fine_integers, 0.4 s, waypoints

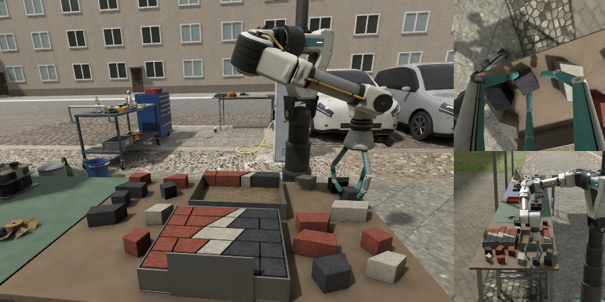R 435 -67 44, 0 0 -100, 31 -95 0, 57, tips 0 -34 200, 31 18 200, -30 17 200. Base. Camera 1026 -657 404, -92 26 -28, 28 96 -2
43513,-6707,4408,-31028,-4883,-26,5728,0,-3436,19976,3073,1805,19966,-3044,1749,20001,0,0,0

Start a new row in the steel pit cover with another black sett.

43488,-6663,4180,-31025,-4886,-49,4594,0,-2579,19973,2427,1370,19969,-2857,1713,20003,-14,-3,-2
